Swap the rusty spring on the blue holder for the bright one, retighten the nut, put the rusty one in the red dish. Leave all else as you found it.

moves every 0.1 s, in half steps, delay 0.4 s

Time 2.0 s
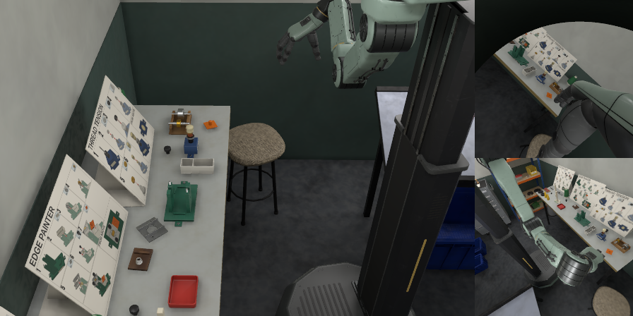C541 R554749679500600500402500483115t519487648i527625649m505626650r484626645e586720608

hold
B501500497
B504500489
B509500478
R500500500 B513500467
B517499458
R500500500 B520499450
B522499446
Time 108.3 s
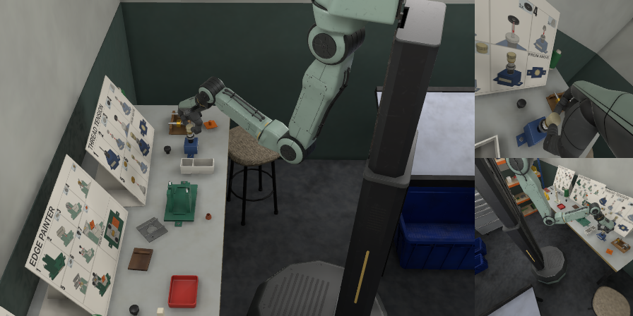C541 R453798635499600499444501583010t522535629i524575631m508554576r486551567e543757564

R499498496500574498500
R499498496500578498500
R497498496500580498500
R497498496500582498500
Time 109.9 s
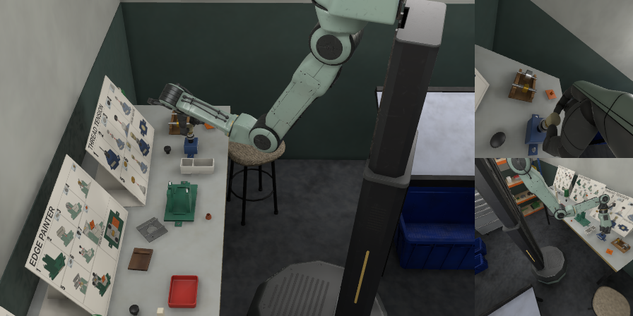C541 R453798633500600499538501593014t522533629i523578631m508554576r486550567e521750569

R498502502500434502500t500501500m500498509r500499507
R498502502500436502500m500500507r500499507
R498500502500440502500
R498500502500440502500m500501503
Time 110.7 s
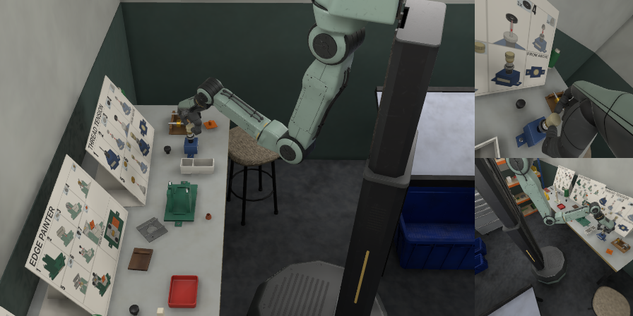C541 R452797635500600500437500577016t522532629i523581630m508552588r486548579e542757564

R496500503500438500500
R496500501498434500500
R498500500498430500500
R498500500498428500500
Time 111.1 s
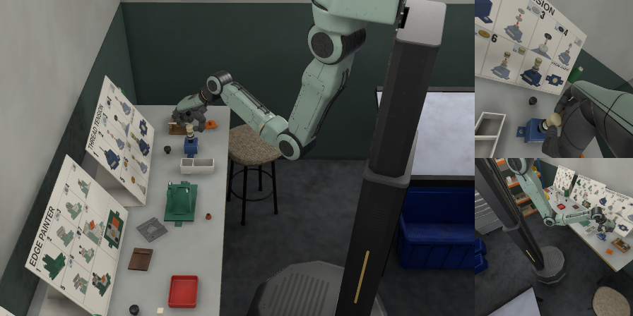C541 R452798635500600500409500540016t522532629i523581630m508552589r486548580e543757568

R496500499498424498500
R496500499498418498500
R498498498498416498500
R498498498498414498500
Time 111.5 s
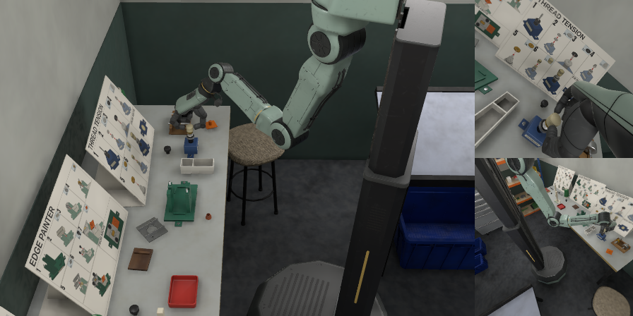C541 R451798635500600501401500489016t522532629i523581630m508552589r486548580e538754577

R497498496498414498500
R499498496500416498500
R499498496500416498500
R499498496500416498500
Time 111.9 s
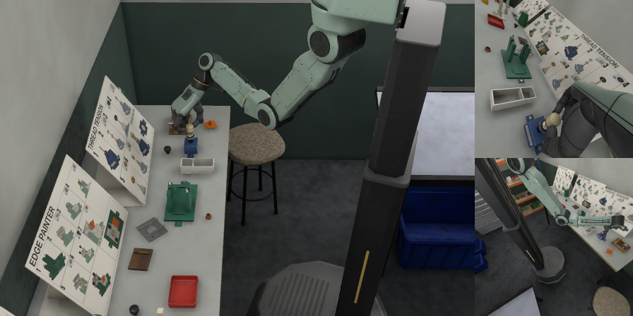C541 R451798634500600501426500433016t522532629i523581630m508552589r486548580e527746591

R501498496499418496500
R501498496499424496500t500502500i500498500
R499496496500452498500t500505500i500495500
hold
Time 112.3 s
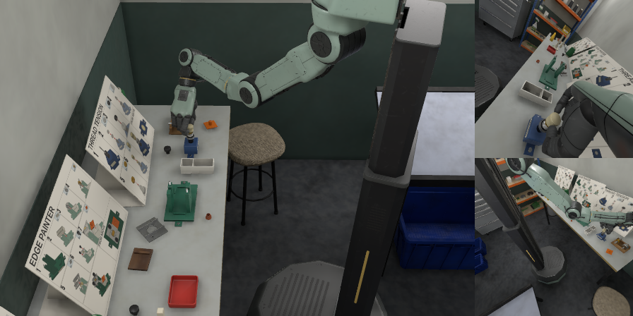C541 R450798634499600500483500402016t522532629i523581630m508552589r486548580e512732602

R504498499502498498500t500502500i501495500
Rt500498500i501495500
Rt500499499i500499499
R500500498t501503498i500498498m500500498r500500498
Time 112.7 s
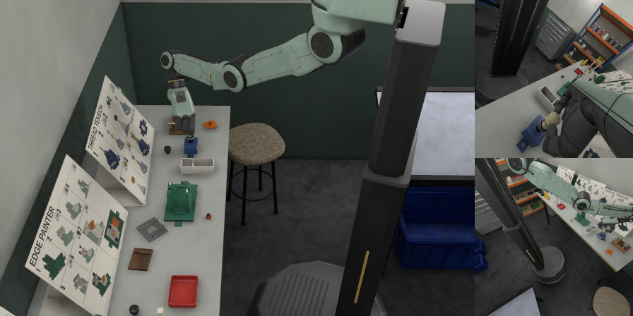C541 R450798633499600500527500404013t522534629i523578631m508552589r486548580e500719606

Rt501506498i500496498m500499496r500500496
Rt501506498i501496498
R500500500500506500500t501506498i501495498m500500496r500500496
R500500500500536500500i501494498m500500496r500500497
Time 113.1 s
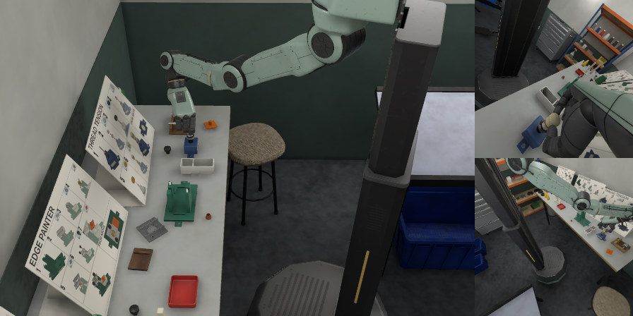C541 R451798633500600500527500404013t522532629i524576631m508552589r486548580e499719606

R500500502500566500500m500500496r500500497
R500500502500580500500m500500496r500501497
R503500504500584502500m500500496r500501497
R502500502500584502500
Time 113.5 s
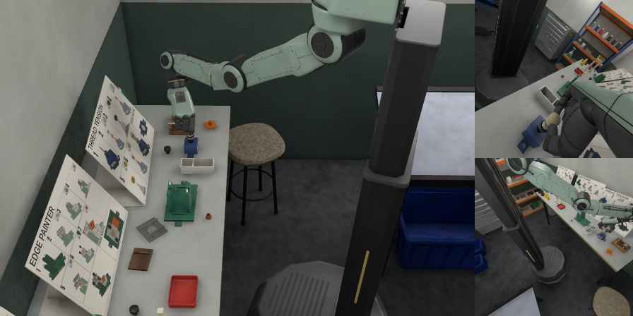C541 R450798633500600500522500402010t522535628i524575630m508552585r486548575e500719606

R502500502500584502500m500501497r500501497
R502500502500586502500
R502500502500588502500
R502500500500586502500m500501498r500501498
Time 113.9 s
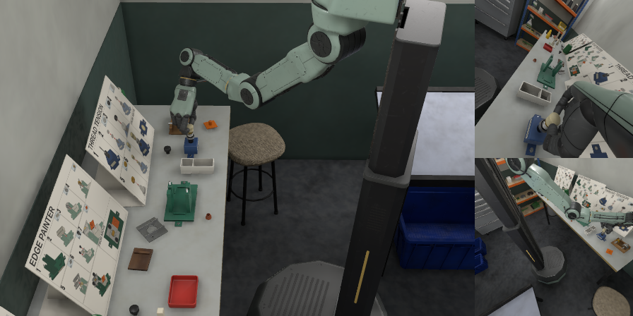C541 R450798634501600501462501408010t522535629i524575630m508552579r486549571e513733602

R502500500500582502500
R502500500500578502500
R502500500502576500500
R502500498502572500500
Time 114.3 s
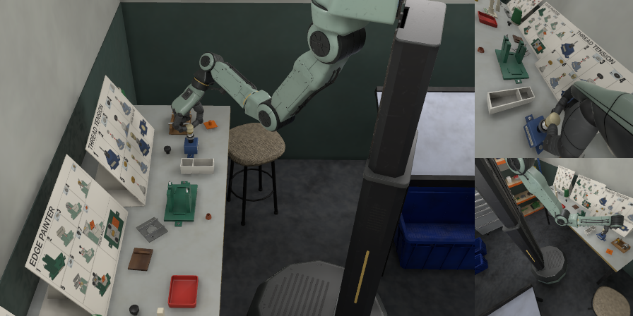C541 R451798635501600500413501451010t522535629i524575630m508553577r486550569e528746590

R502500498502566502500
R502500498502562502500
R502500498502560500500
R502500498502560500500
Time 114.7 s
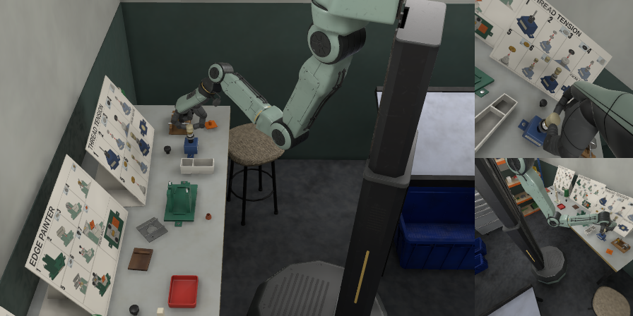C541 R452798635501600499400501509011t522535629i524575630m508554575r486551567e538754577

R502500498502560500500
R502500498502560498500
R500500498502560498500
R499500496502560500500
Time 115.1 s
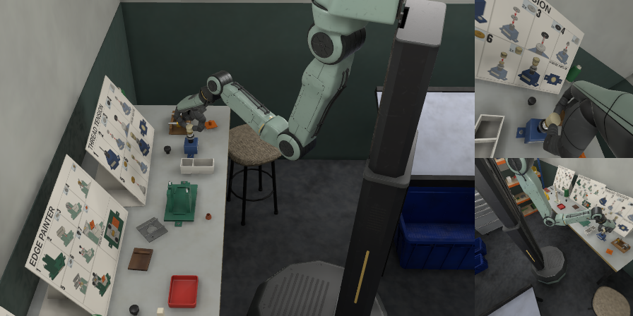C541 R452798635500600499416500554010t522535629i524575630m508554575r486551567e543757568

R499500496502562500500
R500500498500564498500
R500500498500566498500
R499500496500572498500
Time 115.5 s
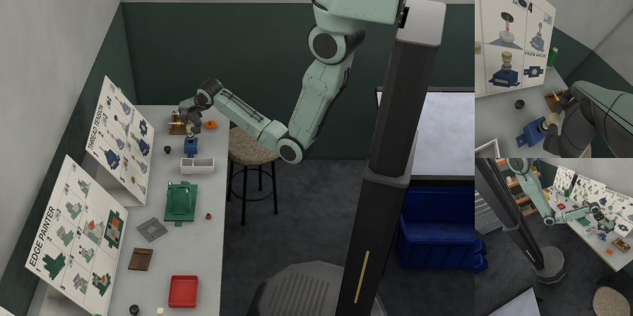C541 R453798634499600499449500586010t522535629i524575630m508554575r486551567e542757564

R499500496500576498500
R497500496499580496500
R497498496499582496500
R497498496500582498500
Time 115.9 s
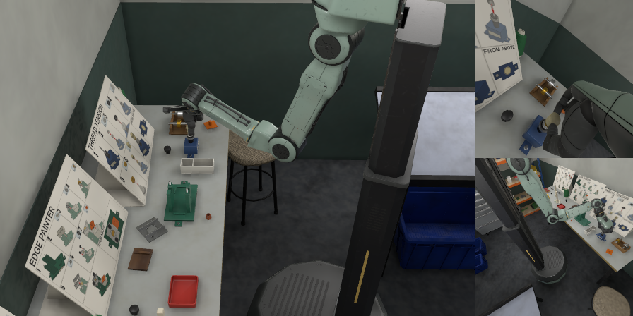C541 R453798634498600499497500600010t522535629i524575630m508554575r486551567e536756565

R498498498500580498500i501495498r500501500
R498498498499556496500t500502499i500498499
R500500500t500499500i499500500r500499500
R500500502498480498500i500501500r500499500
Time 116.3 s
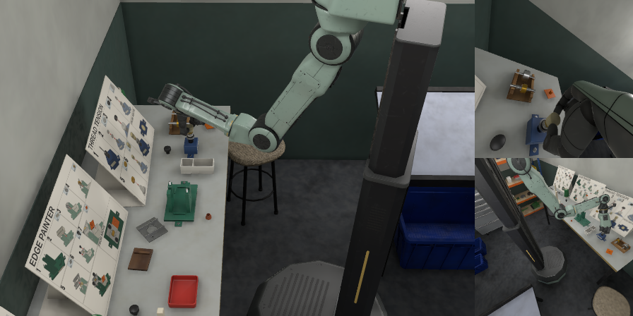C541 R453798633498600500556501583010t522535629i524575630m508554575r486551567e520750569

R502500502498442500500
R502500502500422500500t500499500i500501500
R503500504500418500500t500498500i500501500
R501500504500418502500t500496500i500503500
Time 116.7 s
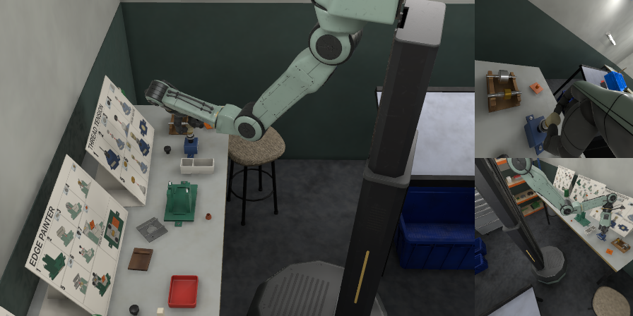C541 R452798633500600501578500563012t522535629i523576630m508554575r486551567e509743575

R500500502500418502500
R498500502502422502500t500499500m500500501r500500501
R498500502502428502500t500501500m500499506r500498506
R500500502500434502500m500498509r500498509
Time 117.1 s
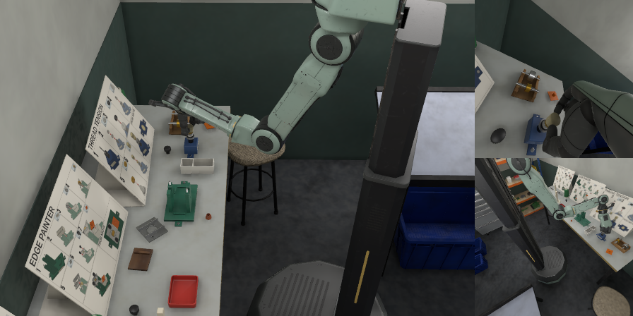C541 R453798634500600499531501595014t522533629i523578631m508554575r486551567e523751569

R498502502500436502500m500498509r500498509
R498502502500438502500m500500507r500500506
R498500502500440502500m500501505r500500504
R498500500500442502500
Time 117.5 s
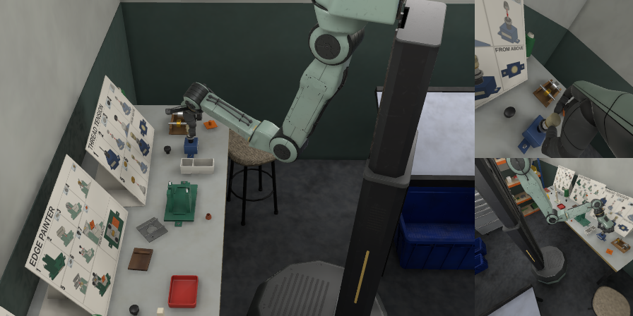C541 R453798634501600500473500596017t522531629i523580631m508553579r486549571e537756565

R498500500498442502500m500500502
R498500500498440500500
R498500502500440500500
R498500502498440500500
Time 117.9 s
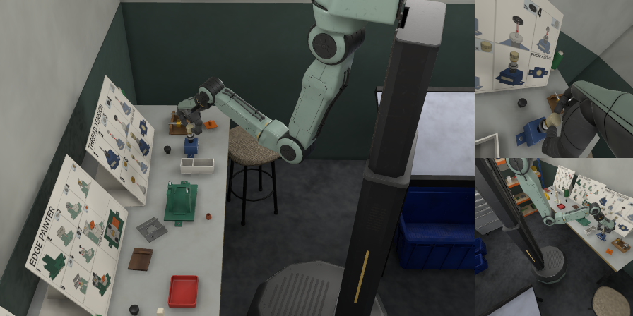C541 R452798635501600500432500573016t522531629i523580631m508552588r486549579e543757564

R496500501498438500500
R496500501498434500500
R498500500498430500500
R498500500498426500500
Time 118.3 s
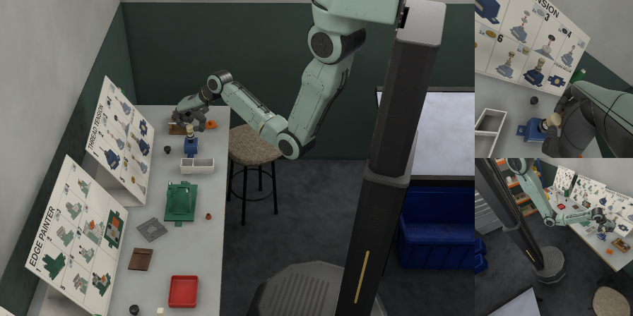C541 R452798635501600501406500535016t522531629i523580631m508552589r486549579e542757568

R496500499498422500500
R496498499498418498500
R498498498498416498500
R497498496498414498500
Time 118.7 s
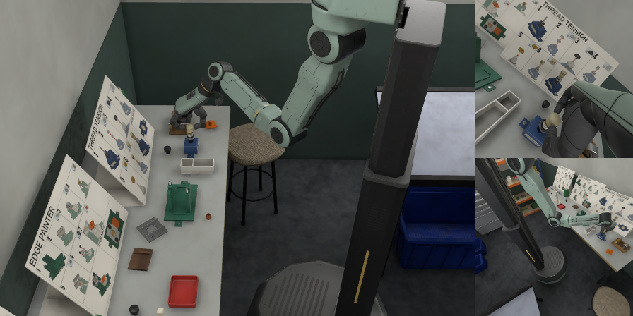C541 R451798635500600501401500483016t522531629i523580631m508552589r486549579e537753578

R499498496500414498500
R499498496500416498500
R499498496500416498500
R499498496500418498500
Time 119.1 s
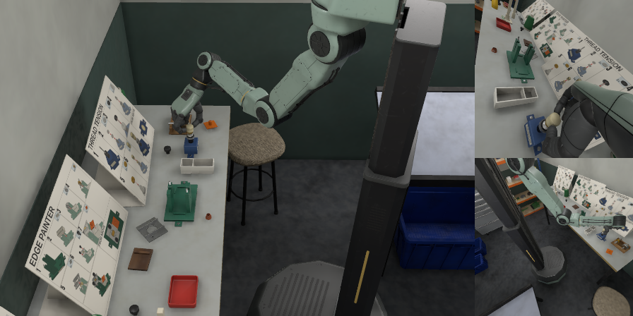C541 R451798634500600500431500428016t522531629i523580631m508552589r486549579e526745593

R501498494499418496500
R501498496499434496500t500503500i500497500
R500496498502466498500t500505500i500495500
R502496498502490498500i500495500
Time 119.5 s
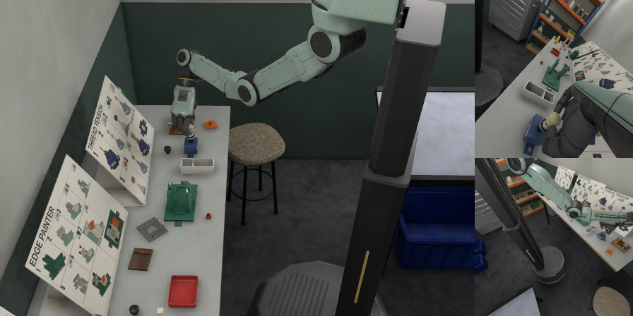C541 R450798634499600500489500401016t522531629i523580631m508552589r486549579e511731603

R502498500t500499500i501495500
Rt500499499i500499499
Rt501502498i501497498m500500499r500500499
Rt501506498i501496498m500500496r500500496
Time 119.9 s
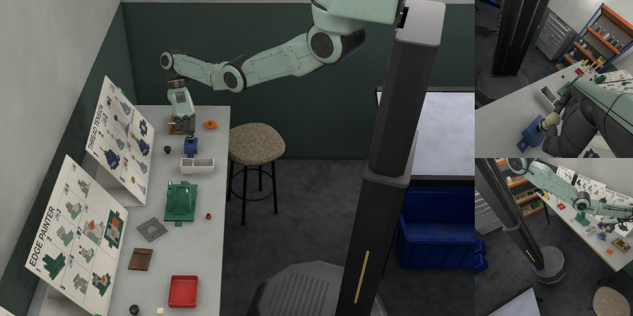C541 R450798633499600500527500404012t522534629i523577631m508552589r486549579e500719606

Rt501506498i501495498
Rt501506498i501494498m500500496r500500496
R502500500500518500500m500500496r500500497
R500500502500550500500m500500496r500500497
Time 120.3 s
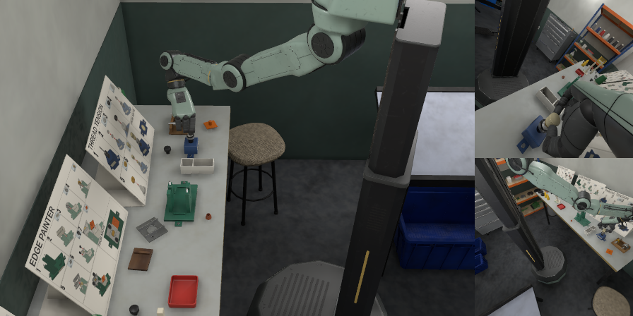C541 R450798633500600500527500404012t522533629i524576630m508552589r486549579e499719606

R500500502500574500500m500500496r500501497
R502500502500582502500
R502500502500582502500m500500496r500501497
R502500502500584502500
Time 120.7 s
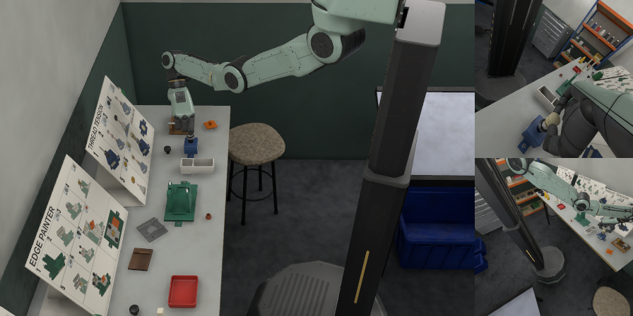C541 R450798633501600500516500401010t522535629i524575630m508552583r486549574e500720606

R502500502498588502500m500501497r500501497
R502500502498588502500
R504500499500586502500
R504500499500584500500m500501499r500501499
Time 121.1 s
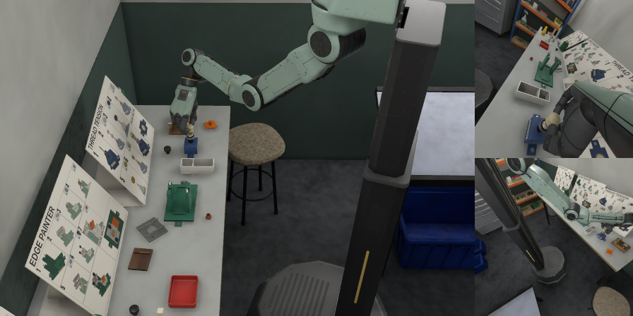C541 R450798634501600501456501410010t522535629i524575631m508552579r486550570e514734601

R502500500500582500500
R502500498502578502500
R504500497502574502500
R502500498502570502500
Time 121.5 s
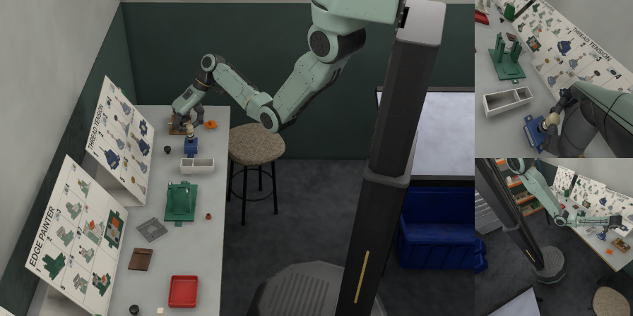C541 R451798635501600499410501457010t522535629i524576631m508553577r486551568e529747589

R502500498502564500500
R501500496502562500500
R502500498502562500500
R502500498502560500500
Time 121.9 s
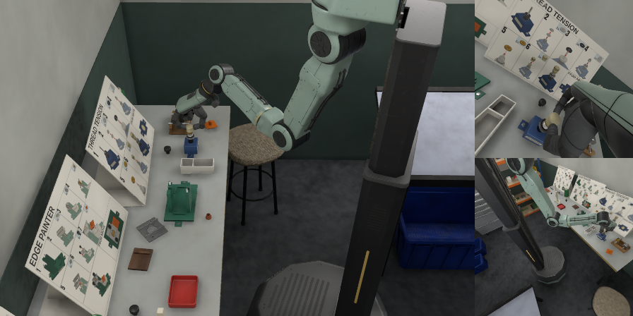C541 R452798635500600499401501514011t522535629i524576631m508554576r486551568e539755576

R499500496502560500500
R499498496502560500500
R499498496502560500500
R499500496500560500500
